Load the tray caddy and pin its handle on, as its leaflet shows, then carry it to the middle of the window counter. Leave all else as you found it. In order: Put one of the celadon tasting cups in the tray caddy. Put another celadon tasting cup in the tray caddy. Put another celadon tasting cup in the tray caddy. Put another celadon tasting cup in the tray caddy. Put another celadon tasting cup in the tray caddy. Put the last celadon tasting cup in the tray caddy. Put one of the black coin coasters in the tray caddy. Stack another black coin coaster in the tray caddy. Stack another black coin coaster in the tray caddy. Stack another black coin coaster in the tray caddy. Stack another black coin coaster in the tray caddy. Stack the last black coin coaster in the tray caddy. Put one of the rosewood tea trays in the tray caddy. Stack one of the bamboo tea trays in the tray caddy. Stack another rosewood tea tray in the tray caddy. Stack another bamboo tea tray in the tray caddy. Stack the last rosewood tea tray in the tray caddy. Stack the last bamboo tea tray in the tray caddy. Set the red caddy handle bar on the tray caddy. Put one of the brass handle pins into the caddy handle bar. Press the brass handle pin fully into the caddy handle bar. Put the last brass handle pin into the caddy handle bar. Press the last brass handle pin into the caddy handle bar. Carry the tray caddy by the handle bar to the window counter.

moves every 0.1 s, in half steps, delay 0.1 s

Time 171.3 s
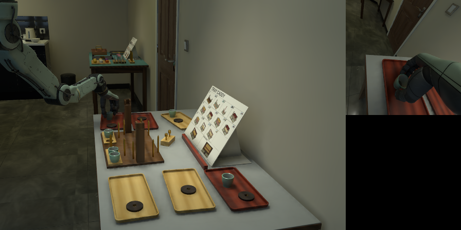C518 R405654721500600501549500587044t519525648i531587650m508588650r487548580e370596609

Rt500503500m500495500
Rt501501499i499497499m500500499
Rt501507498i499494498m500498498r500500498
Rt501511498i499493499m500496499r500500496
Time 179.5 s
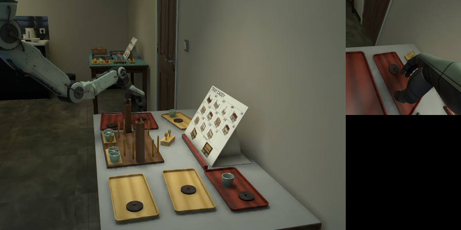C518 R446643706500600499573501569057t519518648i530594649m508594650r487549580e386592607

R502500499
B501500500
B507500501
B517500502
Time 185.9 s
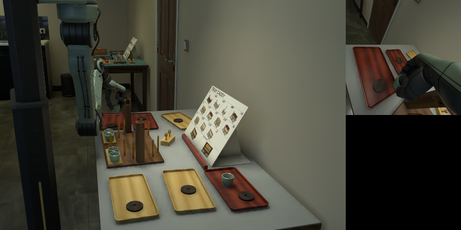C518 R419632678501600501570499572036t520529648i531584650m508585650r487551567e409626583

R481546399
R495552404
R500552414
R502546443
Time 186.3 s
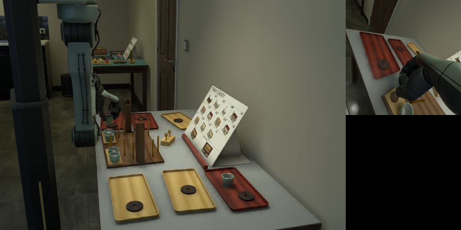C518 R417642657500600501570499572036t520529648i531584650m508585650r487551567e413626557

R501538474
R500522493
hold
hold
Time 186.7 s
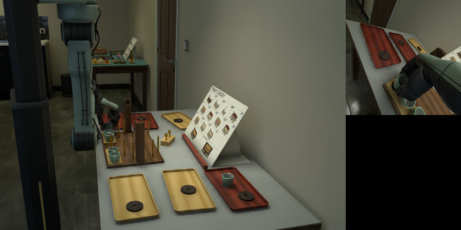C518 R417648653500600500570500572036t519529648i531584650m508585650r487551567e415625551

R500500500
R500502500
R499510498
R499518498
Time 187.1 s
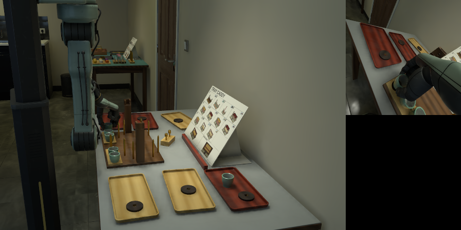C518 R416649653500600500570500572036t519529648i531584650m508585650r487551567e415625551

R499520498
R500516500
R500510500
hold
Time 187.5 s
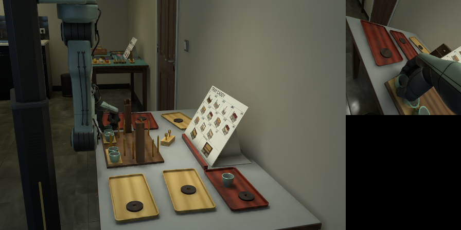C518 R416652653500600500570500572036t519529648i531584650m508584650r487551567e415625549

hold
R502502499t501507499i500496500m500495499
Rt500501500i500499500m500499500
R500502500t500499500i500501500m500501500
hold
Rt500500499i500501500m500501500
Rt500499500i500502500m500501500
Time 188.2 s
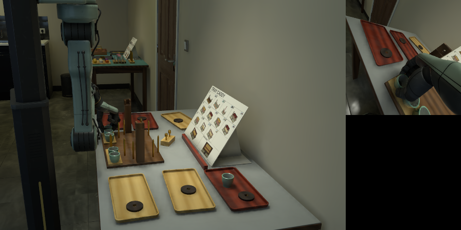C518 R416652653500600500570500572040t520526648i531586650m508586650r487551567e415625549

Rt500496500i500505500m500505500
Rt500492500i500508500m500508500r500498505
Rt500493500i500506500m500506500r500497508
Rt500496500r500498509
Rr500499507
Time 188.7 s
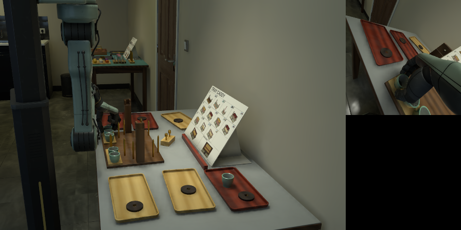C518 R416652653500600500570500572054t519519648i531593650m508593650r487549573e415625549

Rr500500505
R500488500
R500462500
R501442504
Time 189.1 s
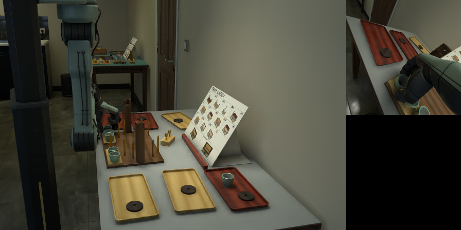C518 R416650653500600500570500572055t519519648i531593650m508593650r487548579e415625551

R500434513503500500500
R499428526507500500500t500499500i500501500m500502500
R498416544510500500500
R498408557513500500500
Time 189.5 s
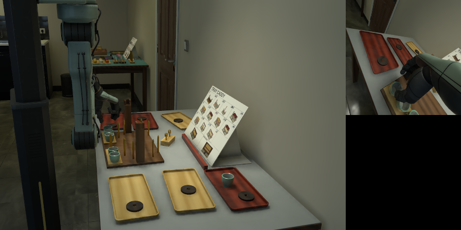C518 R416634657500600504570497572056t519519648i531593650m508594650r487548579e412627563

R498404564516500498500i500501500
R505402564516500498500
R521404562514498499500
R547416552510498500500
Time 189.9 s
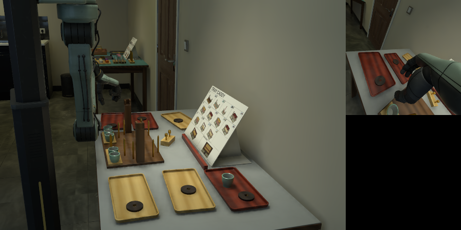C518 R417612672500599516569488571057t519518648i531594650m508595650r487548579e408625586

R577438535
R597460519
R605482503497500500500
R606496495493498498500
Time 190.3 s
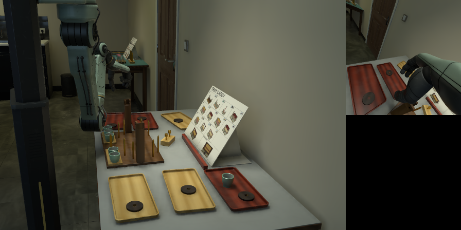C518 R435600679500598518569487571057t519518648i531594650m508595650r487548579e415622600

R608500491493498498500
R611500491492500499500
R616504490492500499500
R618502491492500499500
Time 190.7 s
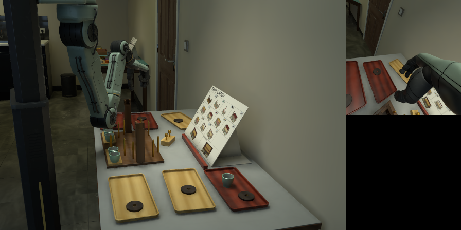C518 R460600677500599512568492573057t519518648i531594650m508595650r487548579e428619603

R620502489492500499500
R619502488492500499500
R616502490492500499500
R610502492492500499500
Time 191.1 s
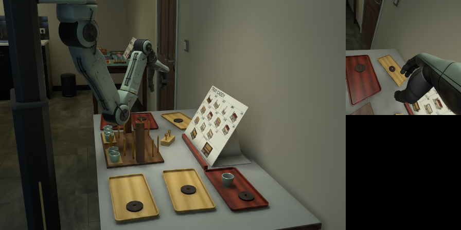C518 R487601674499600504567497574057t519518648i531594650m508595650r487548579e442614607

R587502492493500498500
R558502494
R529500498498500497500
hold
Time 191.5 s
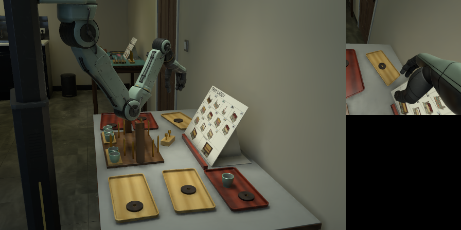C518 R504602672499600500567501575057t519518648i531594650m508595650r487548579e450610608

hold
hold
hold
B498500500
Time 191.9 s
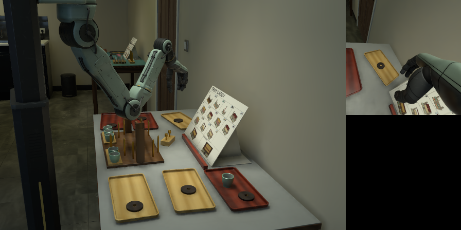C518 R504602672500600499567500575057t519518648i531594650m508595650r487548579e450610608

B493500502
B485500504
B476500505
B468500507
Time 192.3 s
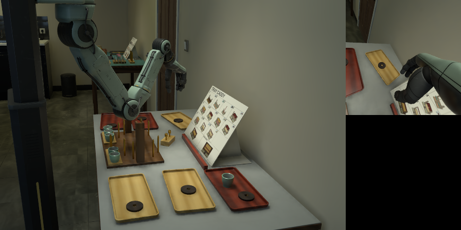C518 R500602671500600499566501575057t519518648i531594650m508595650r487548579e444610605

B461500509
B455499511
B450499512
B445499511
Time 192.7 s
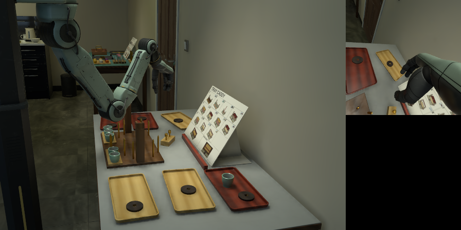C518 R479602666500600499564501577057t519518648i531594650m508595650r487548579e424610598

B442499511
B440499512
B440499512
B441499512
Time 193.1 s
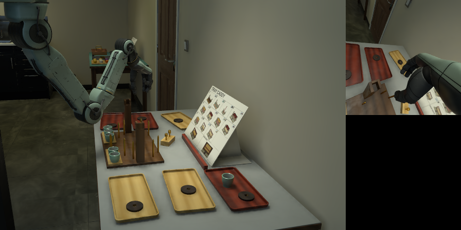C518 R452601657500600499561500579057t519518648i531594650m508595650r487548579e399610587

B443499512
B446499511
B450500510
B456500509
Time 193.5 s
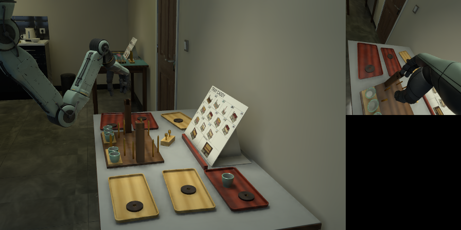C518 R426601648500600499558500582057t519518648i531594650m508595650r487548579e377610576

B462500509
B469500507
B477500505
B486500504
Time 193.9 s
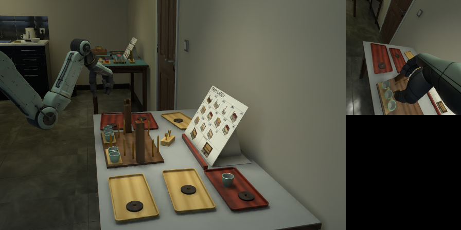C518 R409601641500600500556500583057t519518648i531594650m508595650r487548579e363611570

hold
B501500496
B506500488
B511500478
